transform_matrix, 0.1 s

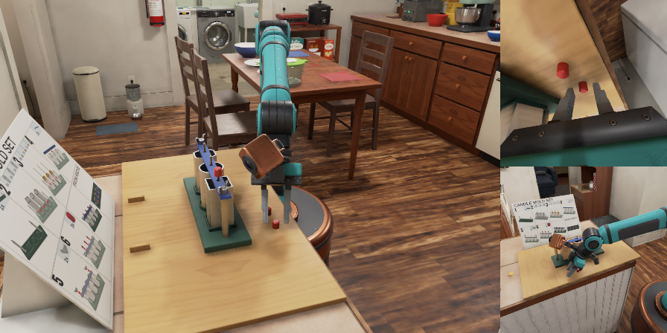R 808 -37 35, 53 -2 -85, 5 100 0, 35. Base. Camera 1549 -106 537, -89 1 -45, 2 100 -1
matrix: -0.846 0.047 0.532 0.808 0.040 0.999 -0.025 -0.037 -0.532 0.000 -0.847 0.035; gripper: 0.035
base: 0.000 0.000 0.000

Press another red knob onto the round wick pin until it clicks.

matrix: -0.845 0.047 0.533 0.810 0.040 0.999 -0.025 -0.038 -0.534 0.000 -0.846 0.030
